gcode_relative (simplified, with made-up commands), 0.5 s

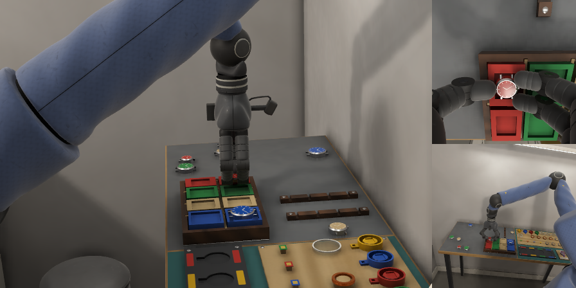R 683 -48 37, -1 1 -100, -63 -78 0, 19, tips 0 -21 158, 15 21 159, -15 22 160. Base. Camera -156 -1076 550, 58 75 -32, 78 -62 -5

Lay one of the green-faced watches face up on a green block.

G91 G1 X0.3 Y1.3 Z4.5 A-0.2 B-0.1 C0.3 S25.3
M100 (thumb) 0.0 -1.5 0.0
M100 (index) 0.0 1.8 1.0
M100 (middle) 0.0 2.8 1.0
